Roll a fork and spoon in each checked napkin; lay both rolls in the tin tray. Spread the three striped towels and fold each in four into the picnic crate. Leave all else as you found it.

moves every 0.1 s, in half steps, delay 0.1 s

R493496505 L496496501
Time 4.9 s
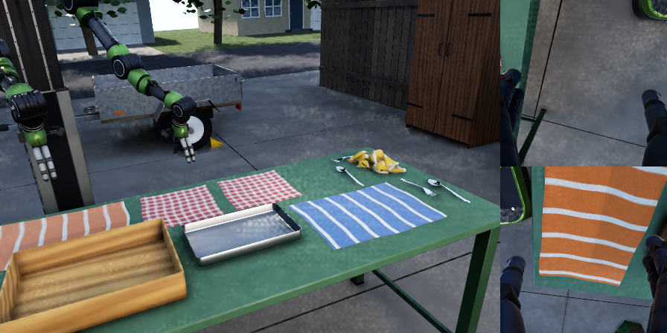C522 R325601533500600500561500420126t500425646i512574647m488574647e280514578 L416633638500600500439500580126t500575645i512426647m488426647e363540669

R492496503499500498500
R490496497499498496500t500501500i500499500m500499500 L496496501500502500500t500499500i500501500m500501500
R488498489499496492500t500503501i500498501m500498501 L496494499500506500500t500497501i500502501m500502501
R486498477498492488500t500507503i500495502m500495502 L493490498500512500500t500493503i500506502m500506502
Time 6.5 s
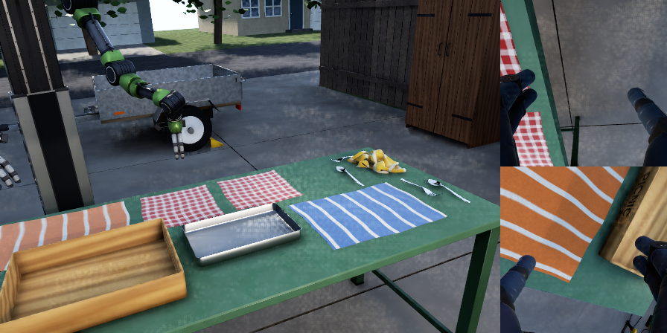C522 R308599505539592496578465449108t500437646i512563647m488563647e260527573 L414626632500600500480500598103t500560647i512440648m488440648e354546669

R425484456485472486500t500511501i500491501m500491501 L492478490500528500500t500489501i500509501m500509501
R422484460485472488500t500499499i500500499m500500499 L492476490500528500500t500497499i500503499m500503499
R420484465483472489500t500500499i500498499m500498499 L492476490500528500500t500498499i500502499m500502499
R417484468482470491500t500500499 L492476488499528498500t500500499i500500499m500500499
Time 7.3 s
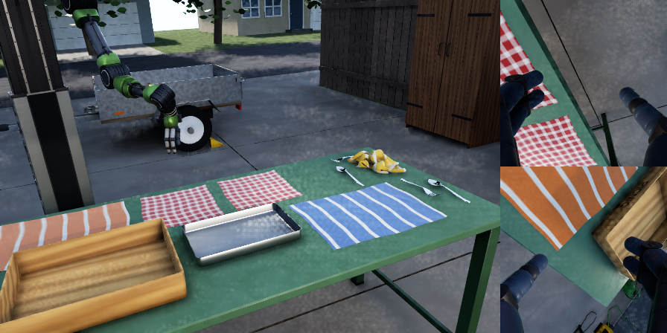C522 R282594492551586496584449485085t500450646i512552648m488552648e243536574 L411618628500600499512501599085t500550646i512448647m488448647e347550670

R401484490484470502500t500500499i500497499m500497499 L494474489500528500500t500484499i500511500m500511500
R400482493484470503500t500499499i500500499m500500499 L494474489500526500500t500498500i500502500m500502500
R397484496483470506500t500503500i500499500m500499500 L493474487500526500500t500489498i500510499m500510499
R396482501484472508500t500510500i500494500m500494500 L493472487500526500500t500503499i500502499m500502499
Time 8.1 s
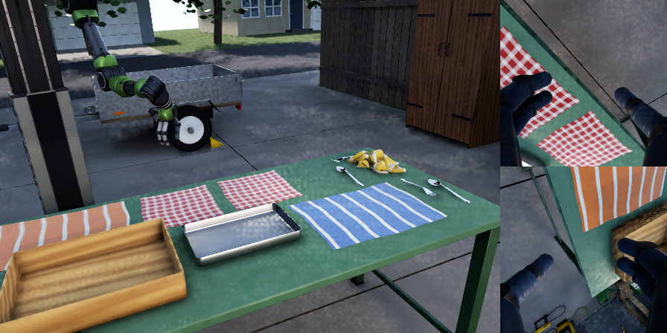C522 R248589490547588497586454523066t500460645i512543647m488543647e229545581 L409610624500600500542500591068t500543645i512458646m488458646e343552671

R386482521487472517500i500498500m500498500 L493470487500526500500t500497500i500503500m500503500
R388482525488472519500t500501500i500499500m500499500 L493468487500524500500t500488498i500509499m500509499
R385480530490474520500t500503500i500498500m500498500 L494468489500524500500t500495500i500505500m500505500
R385478534491474522500t500511499i500492500m500492500 L494466489499524498500t500494500i500505500m500505500
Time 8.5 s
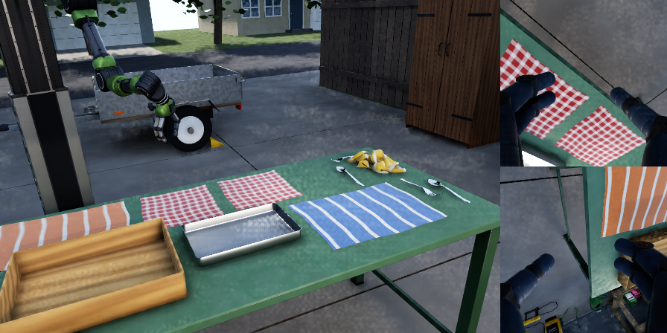C522 R229587493539592498585465539065t500459645i512541647m488541647e223548585 L408605621500600500554500584055t500536644i512463646m488463646e341553671

R384478537492476524500t500503500i500495500m500495500 L494466489499524498500t500487498i500511499m500511499
R383476541492476526500t500510499i500491499m500491499 L492466490500524500500t500496500i500503500m500503500
R384476545495478527500t500500501i500497500m500497500 L492466490500524500500t500489498i500509499m500509499
R384474549497478529500t500506500i500496500m500496500 L494464489500524500500t500502502i500499501m500499501
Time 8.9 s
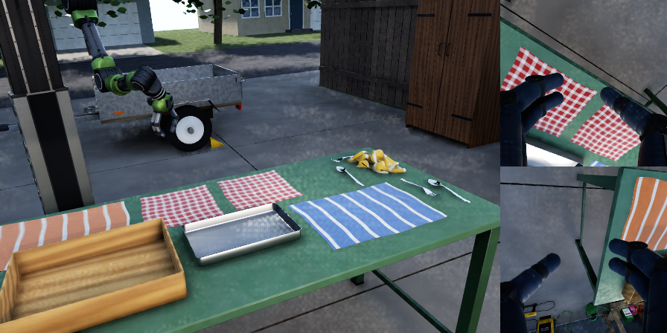C522 R209583499526596498582479553049t500467645i512534646m488534646e218552591 L407599619500600500566500576040t500528644i512470646m488470646e340553671

R389472552498478530500t500499500i500500501m500500501 L494466489500524500500t500500501i500501501m500501501
R393472552500480530500t500501500 L494466489500522500500
R405474550499484526500t500499500i500498500m500498500 L495470491500520500500t500499500i500501500m500501500
R420476545500486523500i500499500m500499500 L495474493500516500500t500495499i500505499m500505499
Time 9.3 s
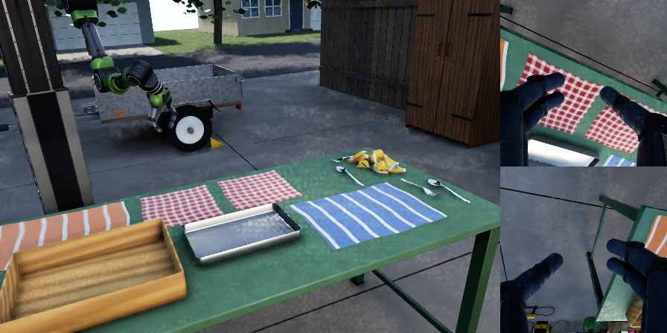C522 R191579507511599499578492563048t500468645i512533647m488533647e214555597 L406594617500600500575500566038t500527645i512471647m488471647e339554671

R441480536500490517500t500502500i500498499m500498499 L496480495498512501500t500499500i500502500m500502500
R461486527502494512500t500500501i500499500m500499500 L499486496498508501500t500495499i500505499m500505499
R478492516501496508500i500499500m500499500 L499492498t500503501i500500501m500500501
Rt500499500 L500494500500502500500
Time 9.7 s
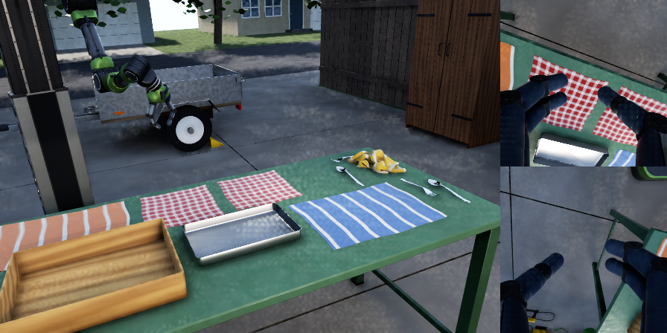C522 R181576513501600500574499567045t500469646i512531646m488531646e212556601 L405591615500600500579500561031t500523644i512475646m488475646e338554671

R495496504
hold
L499500504
hold
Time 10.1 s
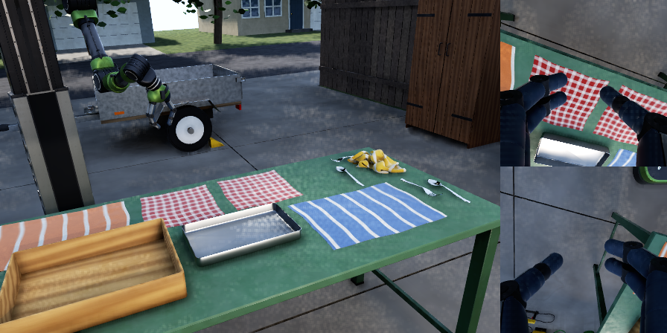C522 R180576513500600500574501567046t500468645i512531647m488531647e212557601 L405590615500600500580500560036t500527646i512474647m488474647e339554670

hold
R501498504
R502496506 L501498504
L500498506
hold
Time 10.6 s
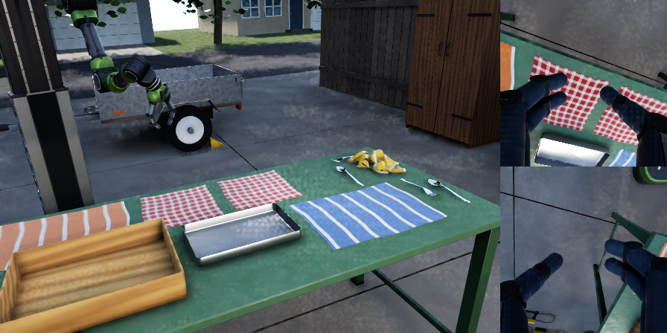C522 R180576513500600500574501567046t500468645i512531647m488531647e212557601 L405590615500600500580500560036t500527646i512474647m488474647e338554671

hold
hold
hold
B501501500
B502504499
